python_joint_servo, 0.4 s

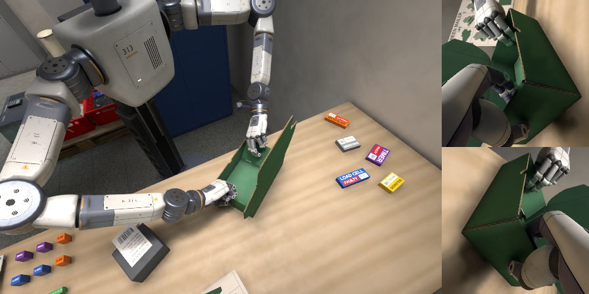R joints 75 57 -112 100 -29 10 58, 531 -172 43, 51 17 -84, -1 98 19, 3, tips 12 40 122, 24 57 124, 6 59 124, -10 43 56, -22 42 51. L joints 85 41 -125 103 -50 -6 93, 534 64 57, 51 -20 -84, 2 98 -22, 32, tips 15 -25 123, 24 -72 125, 7 -72 125, -9 -41 62, -21 -39 56. Torso joints 751. Base. Camera 717 -387 726, -39 46 -79, 84 53 -11
right.servo_j([1.304, 0.998, -1.961, 1.751, -0.498, 0.173, 1.021])
right.gripper.move(0.003)
right.move_thumb(0.012, 0.040, 0.122)
right.move_index(0.024, 0.057, 0.124)
right.move_middle(0.006, 0.059, 0.124)
right.move_ring(-0.010, 0.043, 0.056)
right.move_little(-0.022, 0.042, 0.051)
left.servo_j([1.482, 0.714, -2.179, 1.791, -0.877, -0.097, 1.622])
left.gripper.move(0.032)
left.move_thumb(0.015, -0.025, 0.123)
left.move_index(0.024, -0.072, 0.125)
left.move_middle(0.007, -0.072, 0.125)
left.move_ring(-0.009, -0.041, 0.062)
left.move_little(-0.021, -0.039, 0.056)
torso.move(0.751)
base.move(0.000, 0.000, 0.000)

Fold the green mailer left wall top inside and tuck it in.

right.servo_j([1.293, 0.993, -1.959, 1.741, -0.497, 0.181, 1.017])
right.gripper.move(0.000)
right.move_thumb(0.024, 0.063, 0.111)
right.move_index(0.021, 0.042, 0.117)
right.move_middle(0.006, 0.047, 0.118)
right.move_ring(-0.011, 0.043, 0.057)
left.servo_j([1.509, 0.692, -2.223, 1.785, -0.855, -0.111, 1.622])
left.gripper.move(0.023)
left.move_thumb(0.015, -0.030, 0.123)
left.move_index(0.023, -0.067, 0.125)
left.move_middle(0.007, -0.068, 0.124)
left.move_ring(-0.010, -0.041, 0.063)
left.move_little(-0.021, -0.039, 0.057)
